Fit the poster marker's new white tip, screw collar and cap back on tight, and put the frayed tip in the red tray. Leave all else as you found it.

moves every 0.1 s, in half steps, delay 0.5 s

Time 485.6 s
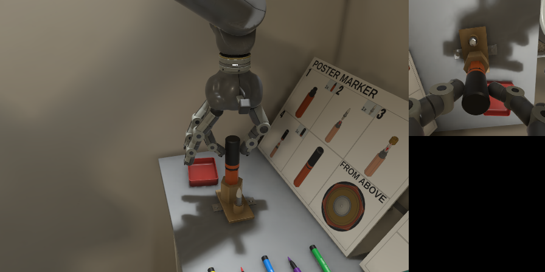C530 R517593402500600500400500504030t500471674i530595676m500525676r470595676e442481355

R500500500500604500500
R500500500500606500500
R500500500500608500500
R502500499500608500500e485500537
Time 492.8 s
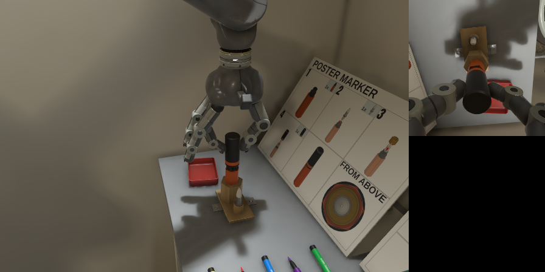C530 R518590402500600500400500491024t500475674i530595676m500523676r470595676e442480353

R500454500500548500500
R500442500500574500500
R501442502498598501500
R509450507498606501500
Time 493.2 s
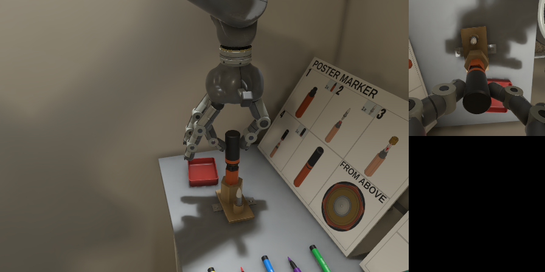C530 R518589402500600500400500492024t500475674i530595676m500523676r470595676e442480353

R517462515500608500500
R529482523500608500500
R537502528500606500500
R537520526498604501500
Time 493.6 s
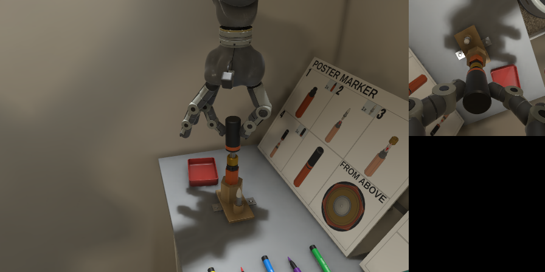C530 R518578402500600500411500546024t500475674i530595676m500523676r470595676e437476356

R530530520498604501500
R525538518499604498500
R521544515501602497500
R518548512501602497500
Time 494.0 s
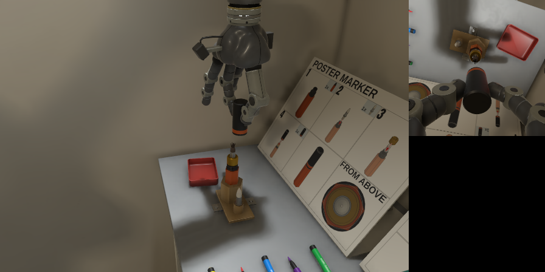C530 R524573407500600500474500597024t500475674i530595676m500523676r470595676e438480364

R517550510499602498500
R517552510500602500500
R515554511502602499500
R514554507501602497500
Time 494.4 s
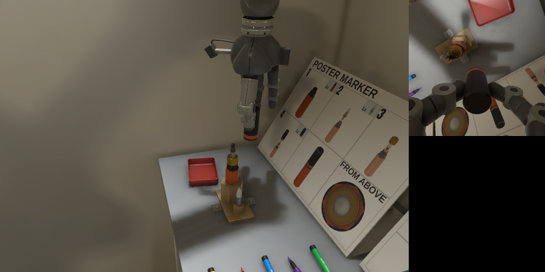C530 R529581411499600500551501586024t500475674i530595676m500523676r470595676e442489372

R512552508501602497500
R512552508501602497500
R509554507500602500500
R506554504500602500500
